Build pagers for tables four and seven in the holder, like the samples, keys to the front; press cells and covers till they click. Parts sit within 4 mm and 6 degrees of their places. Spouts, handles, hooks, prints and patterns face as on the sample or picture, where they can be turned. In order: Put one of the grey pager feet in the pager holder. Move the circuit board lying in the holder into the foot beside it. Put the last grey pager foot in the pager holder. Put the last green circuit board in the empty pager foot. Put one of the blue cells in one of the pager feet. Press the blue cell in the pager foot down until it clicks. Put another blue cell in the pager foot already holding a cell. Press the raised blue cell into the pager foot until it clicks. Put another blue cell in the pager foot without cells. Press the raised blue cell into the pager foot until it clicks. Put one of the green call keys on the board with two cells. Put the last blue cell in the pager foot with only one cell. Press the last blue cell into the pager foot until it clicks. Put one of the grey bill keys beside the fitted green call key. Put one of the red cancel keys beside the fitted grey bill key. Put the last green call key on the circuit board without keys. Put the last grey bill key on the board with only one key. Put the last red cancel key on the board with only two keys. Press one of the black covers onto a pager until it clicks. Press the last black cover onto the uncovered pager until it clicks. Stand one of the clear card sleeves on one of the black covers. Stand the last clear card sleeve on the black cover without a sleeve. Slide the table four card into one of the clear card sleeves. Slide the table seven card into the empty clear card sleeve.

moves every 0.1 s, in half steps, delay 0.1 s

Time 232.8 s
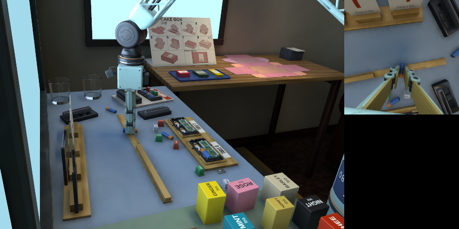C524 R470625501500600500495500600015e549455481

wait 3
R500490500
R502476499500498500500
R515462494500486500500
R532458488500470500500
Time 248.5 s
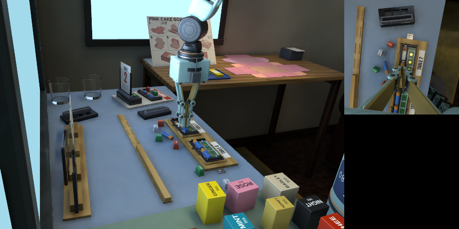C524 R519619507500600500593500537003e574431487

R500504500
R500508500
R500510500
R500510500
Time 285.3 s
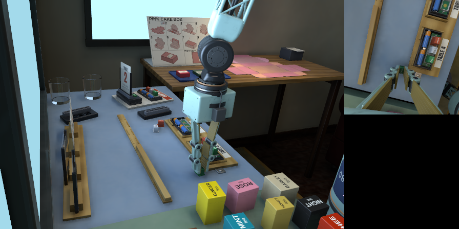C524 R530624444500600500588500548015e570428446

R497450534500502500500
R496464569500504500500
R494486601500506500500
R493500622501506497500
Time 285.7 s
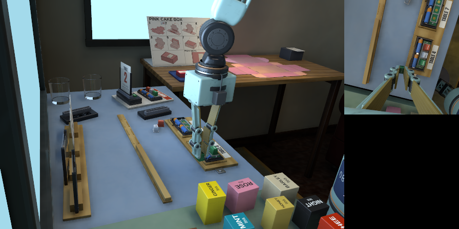C524 R530614452499600500588501547015e578422452

R495502630502506499500
R493504631502508499500
R494506633504508500500
R492506630504506500500
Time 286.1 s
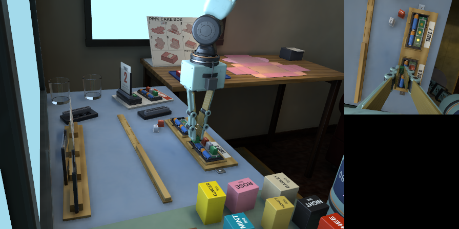C524 R528614480500600498591501542015e578423471

R494506621504506500500
R495508598
R497508567507504500500
R499506533
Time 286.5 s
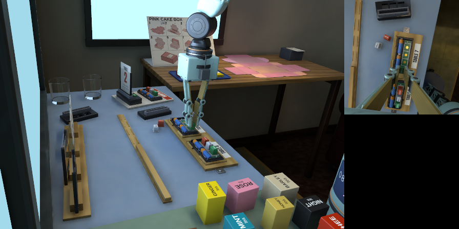C524 R526616506500600497592501538015e578427487

R500504512
R501504502
hold
hold
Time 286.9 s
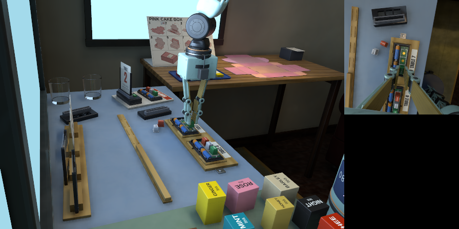C524 R526616510500600500593500537015e578428489

hold
R499504498
R499510498
R500512500
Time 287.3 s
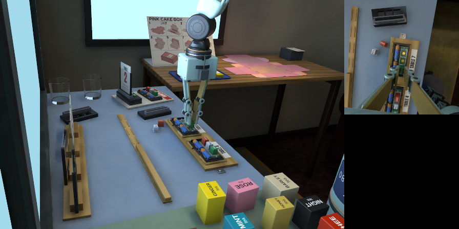C524 R526617510500600500593500537015e578428489

R501510502
R500508500
R500506500
hold
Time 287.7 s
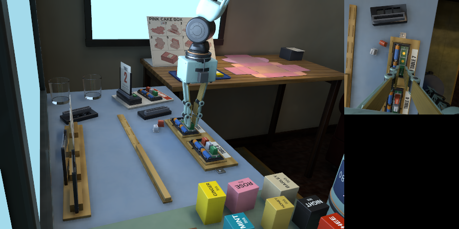C524 R526619510500600500593500537015e576430489

R500500500
hold
hold
R500500500498500501507
hold
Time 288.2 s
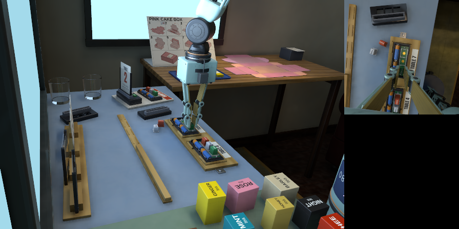C524 R526620510500600500593500537015e576430490

hold
hold
hold
R500496500
R500490500
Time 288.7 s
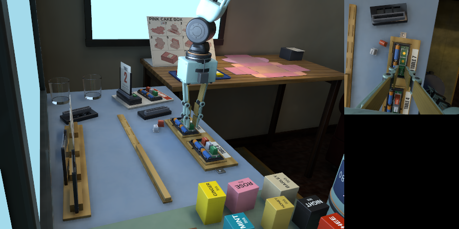C524 R526620510500600500593500537023e576430490

R500480500
R496478500500502500508
R482486501500504500500
R462496502501506497500
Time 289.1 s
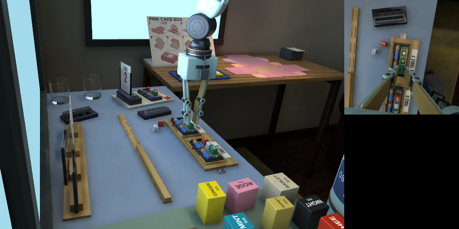C524 R526616510499600500593501537023e578428489

R429502502501510497500
R403506504500514500500
R391510503501516502500
R395512503499516503500
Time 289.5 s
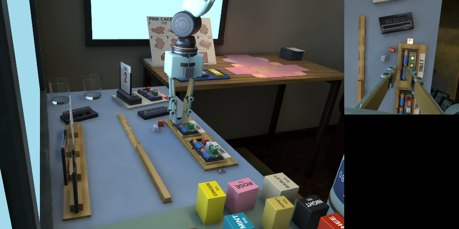C524 R512616510501600500596499530031e572433488

R420510502499512503500
R448510502500508504500
R477508500
R491506501
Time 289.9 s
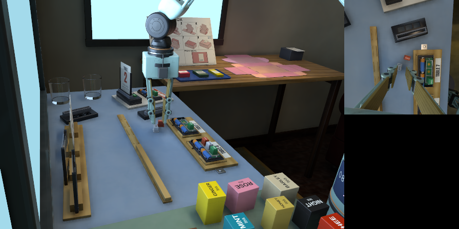C524 R494618511502600499598498520031e562442488

R500504500
hold
hold
hold
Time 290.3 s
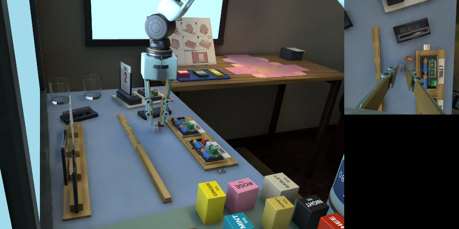C524 R493619511500600500598500520031e562442488

R500508500
R500516500
R500522500
R500520500
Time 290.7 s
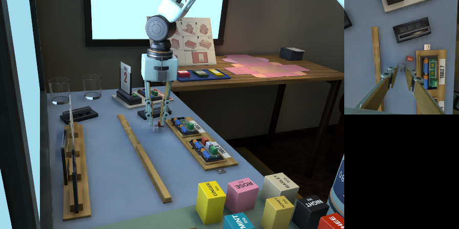C524 R493621511500600500598500520031e561443488

R500516500
R500510500
R500506500
hold
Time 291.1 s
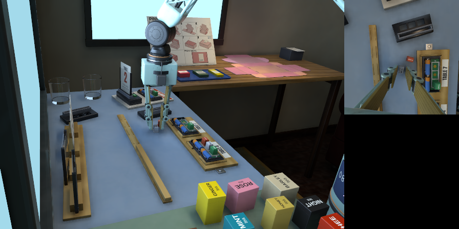C524 R493624511500600500598500520031e560445489

hold
R500498500500500500484
hold
hold
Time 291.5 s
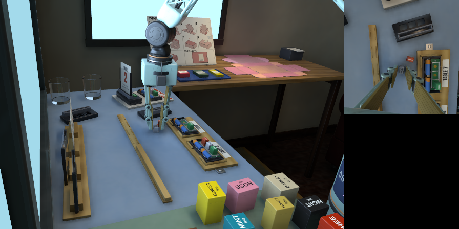C524 R493625511500600500598500520030e560445489

hold
hold
R500500500500500500497
hold
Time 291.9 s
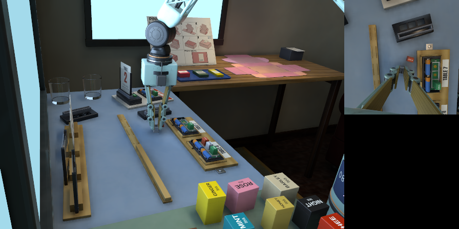C524 R493625511500600500598500520015e560445489

R500500500500500500496
R500500500500500500508
hold
hold
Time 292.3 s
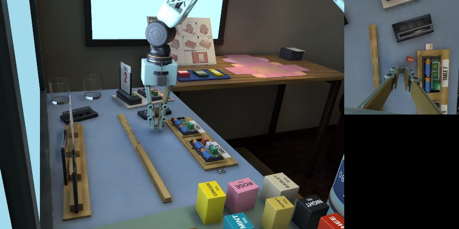C524 R493625511500600500598500520015e560445489

hold
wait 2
R500488500
R503472501
R513446502500498500500
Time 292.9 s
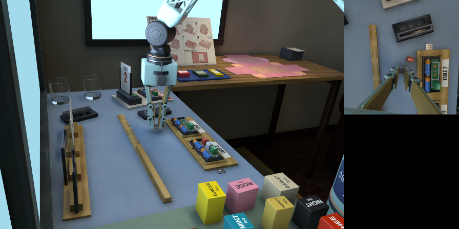C524 R493624511500600500598500520015e560444488

R526432505500494500500
R558442512499490498500
R586466517499486498500
R603488521499484498500
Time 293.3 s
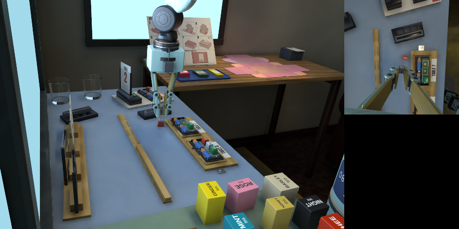C524 R500611512499600500597501525015e570434487

R603500521500484496500
R579508516500488496500
R550510510501492495500
R525508506501496495500
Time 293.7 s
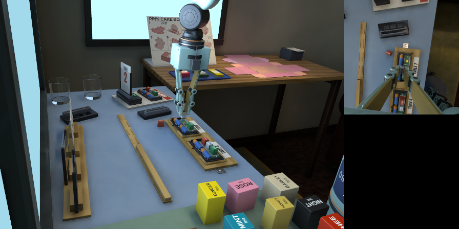C524 R520610517498600499594502535015e581427491

R508508502
hold
R499502498
hold
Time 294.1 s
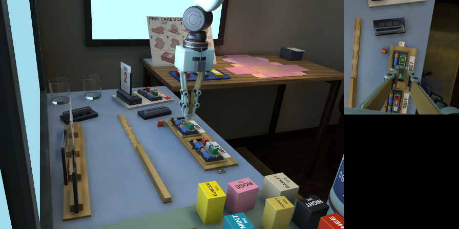C524 R523612517500600500593500537015e581427492

hold
hold
R500508500
R500518500
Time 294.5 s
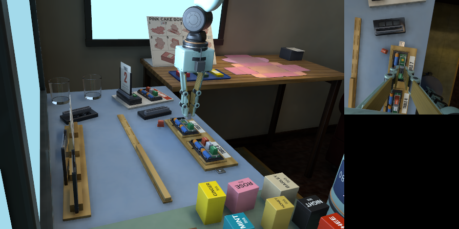C524 R523612517500600500593500537015e580427492

R498528501
R500530500
R500524500
R500514500
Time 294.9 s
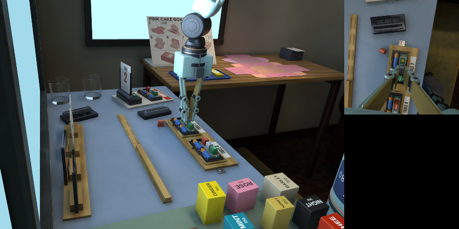C524 R523618517500600500593500537015e577430493

R500508500
R500506500
R500504500
hold
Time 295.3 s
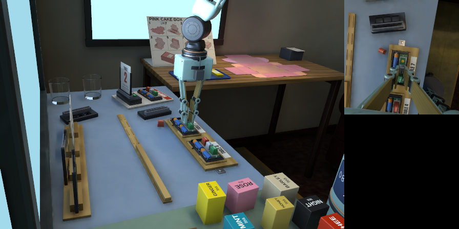C524 R523619517500600500593500537015e576432494

hold
R500500500500500500510
R500500500500500500508
hold
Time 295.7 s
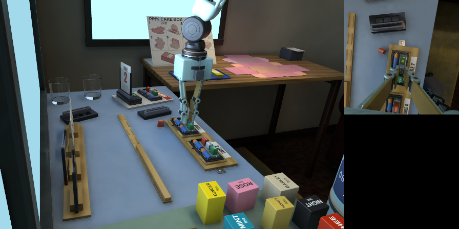C524 R523620517500600500593500537022e576432494

hold
hold
R500494500
R500488500
R497480499500496500500
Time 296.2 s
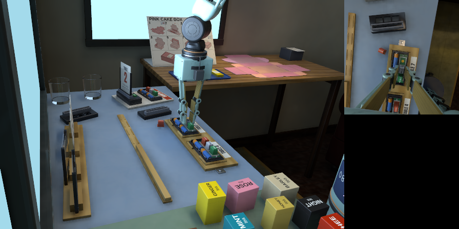C524 R523619517500600500593500537024e576431494

R492478502500490500507
R476486507500468500500
R461496509500444500500
R449504511500430500500
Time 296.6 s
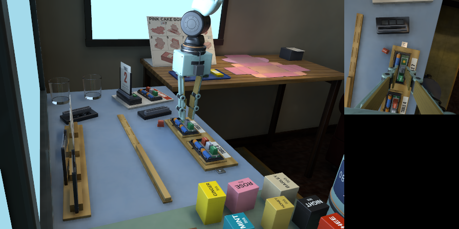C524 R521615518500600500588500548031e577430493

R444504512500424500500
R441508514500420500500
R443510513500420500500
R445508513501422502500
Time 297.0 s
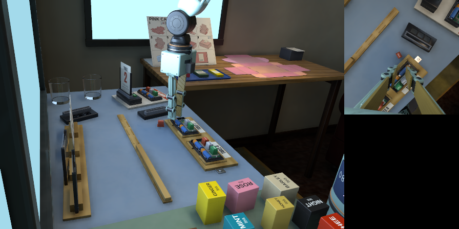C524 R509616520501600500547500588031e571435494

R451508512500432504500
R463510508500446504500
R480510505501468502500
R491506501501488502500
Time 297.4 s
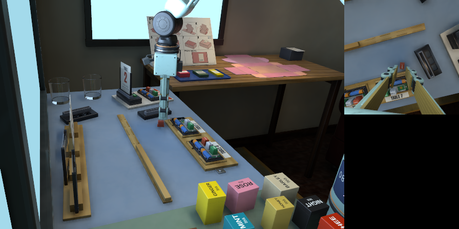C524 R499618523501600499497501600030e566441495

hold
R500502500
hold
hold
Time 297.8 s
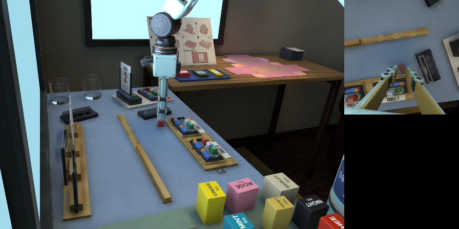C524 R497619523500600500492500600030e565442495

hold
R500508500
R500516500
R500520500
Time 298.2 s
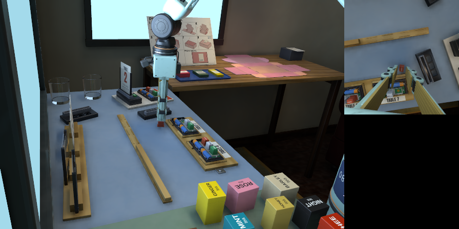C524 R497620523500600500492500600031e565442495

R502520499
R502516499
R500512500
hold
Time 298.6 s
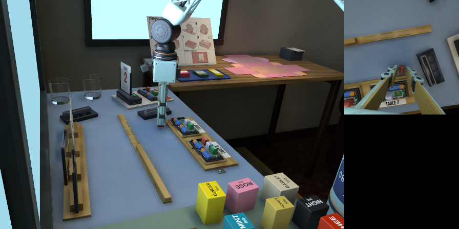C524 R497624523500600500492500600030e563445496

hold
R500500500500500500484
hold
hold
hold
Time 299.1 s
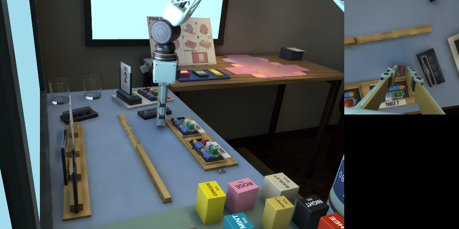C524 R497625523500600500492500600029e562445496

hold
R500500500500500500497
hold
hold
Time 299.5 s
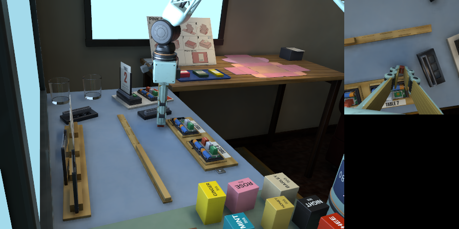C524 R497625523500600500492500600015e562445496

R500500500500500500496
R500500500500500500508
hold
hold
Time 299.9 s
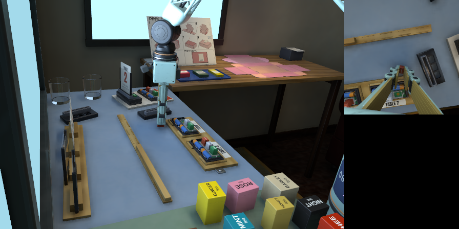C524 R497625523500600500492500600015e562445496

hold
hold
R500486500
R501468502500496500500
R507450500500480500500
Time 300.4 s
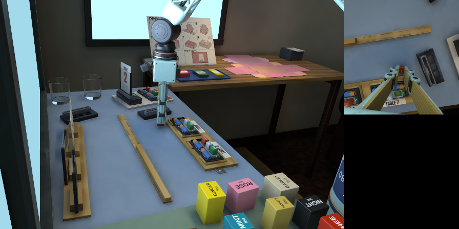C524 R497623523500600500492500600015e563445496

R516444500500464500500
R526460501500446500500
R532482502499430498500
R532500502499424498500
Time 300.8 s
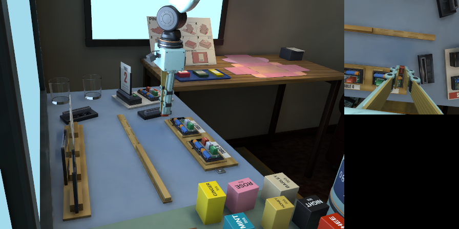C524 R502613523499600500459499591015e570437494

R534502503501424497500
R534502503501424497500
R532502502501424497500
R532504502500424500500
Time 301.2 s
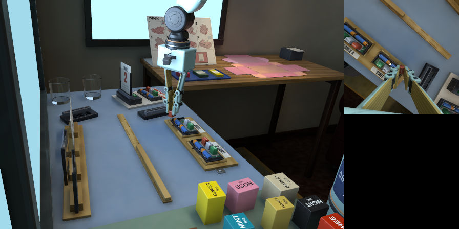C524 R509613524500600500415500553015e573434495

R532504502500426500500
R534504503499426498500
R533504501501424497500
R531504501501432497500
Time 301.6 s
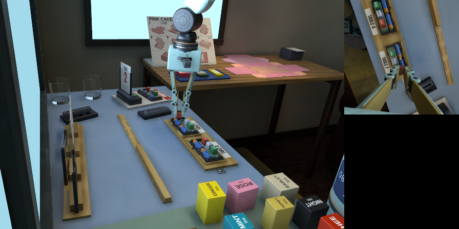C524 R516614524500600500400500498015e576432496

R522504501500448500500
R513504502499468498500
R505504501499486498500
hold
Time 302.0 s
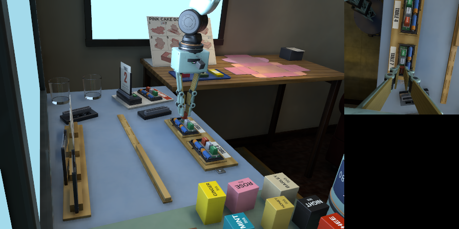C524 R520615525500600500407500464015e578431497

hold
hold
R500512500
R500520500501498502500
R500520500
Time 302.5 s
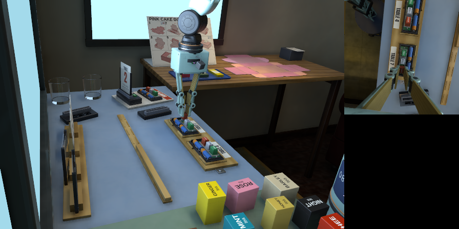C524 R520616525500600500407500464015e577432497

R502510499
R500506500
R500506500
hold
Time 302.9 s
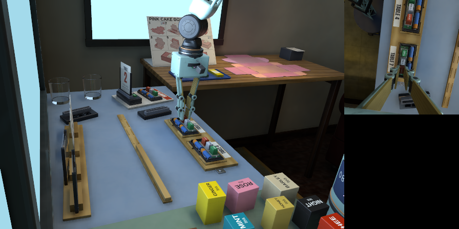C524 R520619525500600500407500463015e575433498

hold
R500500500
hold
R500500500500500500510
R500500500500500500508
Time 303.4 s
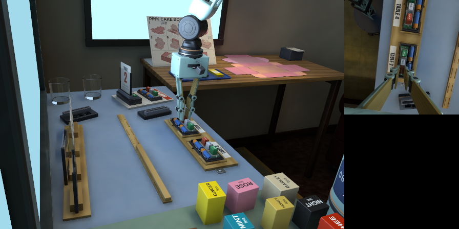C524 R520620525500600500407500463015e575434498

hold
hold
hold
R500494500
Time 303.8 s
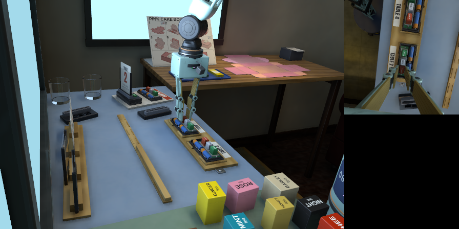C524 R520620525500600500407500463024e575434498

R500488500
R498480501500502500500
R495476503500506500540
R483482515499520498540
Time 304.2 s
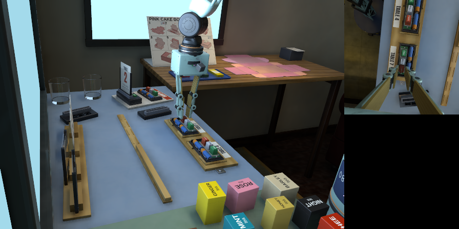C524 R520616525499600500407500464023e577432497

R469492527499540498540
R451502540500560500540
R440502549500574500533
R434504554500582500500
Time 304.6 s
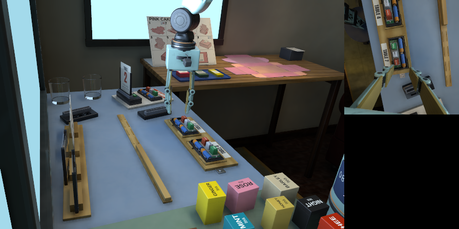C524 R512615532500600500400500499066e575434500

R434506554501582502500
R434506554502582503500
R433506555504582502500
R444508547504570502500
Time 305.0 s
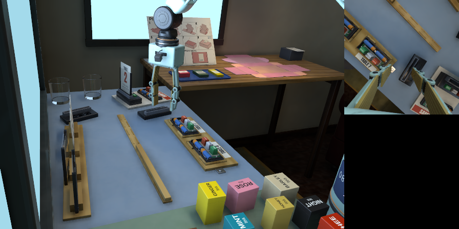C524 R497616544501600499419502559077e568443506

R461506532502548503500
R480504517502526503500
R491502505502510503500
R498504501
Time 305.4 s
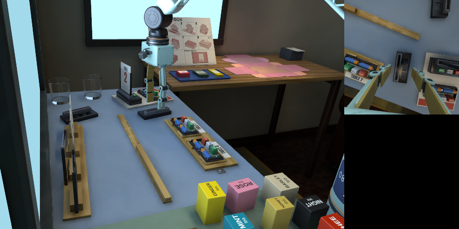C524 R490617550501600499442502581077e564450510

hold
hold
hold
R500510500
